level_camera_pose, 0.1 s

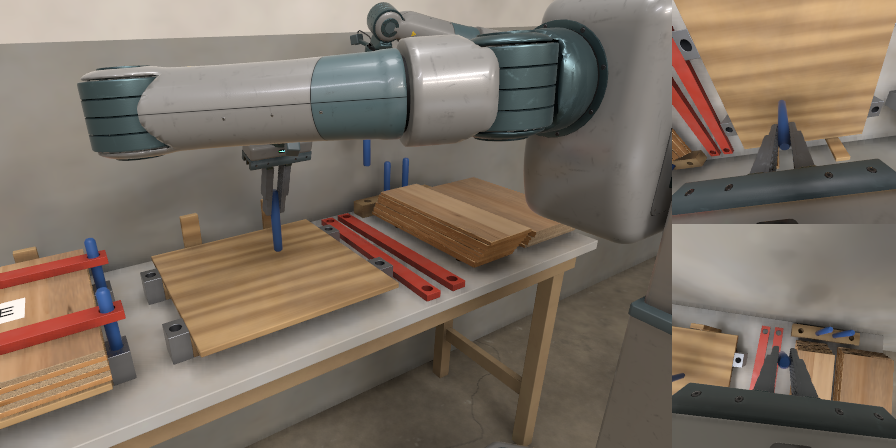R 70 239 1199, -16 95 27, 86 -1 51, 19. L -142 351 927, -16 95 27, -86 0 -51, 19. Base. Camera 524, -1 39 92, 100 2 0
R518560550484595527586499551019 L465588482484595527414500449019 B500500500

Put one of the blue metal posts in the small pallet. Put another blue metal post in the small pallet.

R508562538484595527586500551000 L456588467484595527414500449000
